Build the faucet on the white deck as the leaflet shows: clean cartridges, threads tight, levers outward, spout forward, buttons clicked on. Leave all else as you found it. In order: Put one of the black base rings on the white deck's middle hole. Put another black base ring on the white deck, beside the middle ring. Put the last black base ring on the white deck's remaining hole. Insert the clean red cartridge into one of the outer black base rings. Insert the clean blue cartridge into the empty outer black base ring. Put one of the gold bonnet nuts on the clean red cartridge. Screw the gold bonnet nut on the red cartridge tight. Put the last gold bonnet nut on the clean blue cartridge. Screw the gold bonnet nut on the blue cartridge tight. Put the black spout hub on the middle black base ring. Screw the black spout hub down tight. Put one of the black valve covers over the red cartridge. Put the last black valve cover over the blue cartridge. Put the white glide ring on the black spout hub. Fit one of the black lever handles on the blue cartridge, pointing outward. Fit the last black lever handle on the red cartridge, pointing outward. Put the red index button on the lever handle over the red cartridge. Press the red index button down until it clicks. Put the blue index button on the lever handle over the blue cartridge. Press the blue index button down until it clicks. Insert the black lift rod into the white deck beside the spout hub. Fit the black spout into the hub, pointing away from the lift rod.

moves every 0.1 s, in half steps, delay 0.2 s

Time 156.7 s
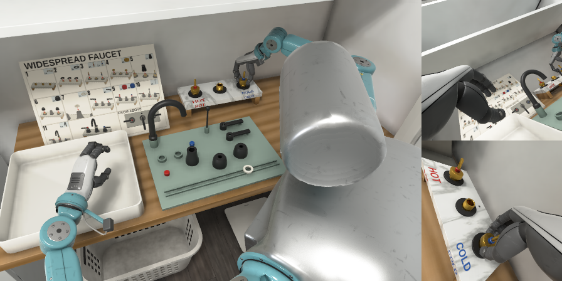C543 R533653502501600500431500572027t515525624i522567625m504568625e611612447 L431639378516551584508584447040t515481624i521425625m504426625e453652263

R497500503500616500500e413516523
R497500503500612500500
R499500501500604500500
R499500501500578500500
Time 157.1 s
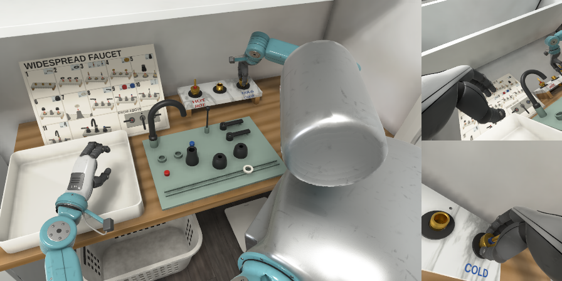C543 R533653503500600500504500600027t514525624i522567625m504568625e600615451 L431639378516552584508584447040t515481624i521425625m504426625e453652263

R500500500499538499500
R499500499
Rt505518495i499490497m500494498
Rt504514496i499492498m500495498
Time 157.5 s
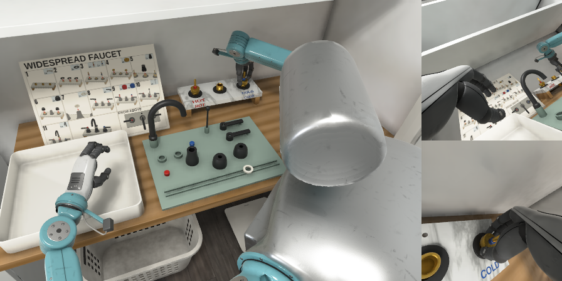C543 R533653503500600501555500584027t514525624i522566625m504568625e585617452 L431639378516552584508584447040t515481624i521425625m504426625e453652263

hold
Rt503511498i499494499m500496499
Rt501504500i500498500m500498500
R497500500500496500500t500499500i501500500m501500500
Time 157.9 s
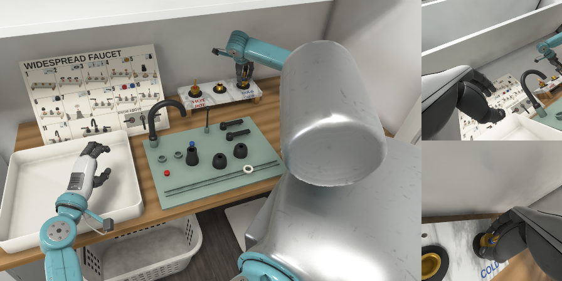C543 R533653503500600500555500583028t515525624i522567625m504568625e585617452 L431638378516552584508584447040t515481624i521425625m504426625e453652263

R499500499500484500500t500499500i500500499m500501500
R499500499500466500500t500498500i500501500m500502500
R499500499499432501500t500498500i500502500m500502500
R500500497499402501500t500495500i500505500m500505500
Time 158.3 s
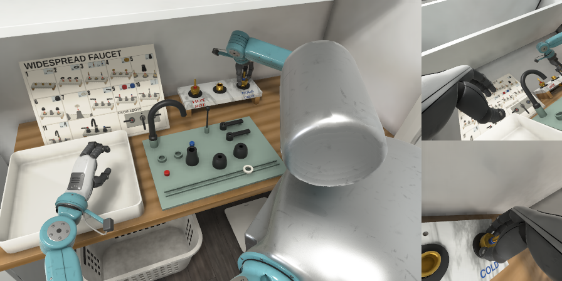C543 R533653503500600500551499586031t515524624i522569625m504570626e586617452 L431639378516551584508584447040t515481624i521425625m504426625e453652263

R503500497500386500500t500496500m500504499
R503500497500384500500i499503500m500502499
R503500497500388500500
R504498499499394501500
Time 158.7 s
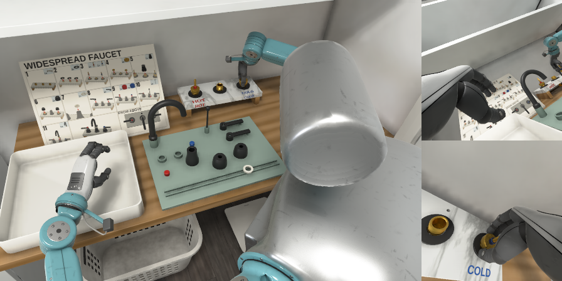C543 R532653503500600500491500600039t515520624i522573625m504575626e602615450 L431638377516551584508584447040t515481624i521425625m504426625e453652263

R504498501499398501500
R503498503500404503500e494496503
R501500501500406503500
R503498500500402500500
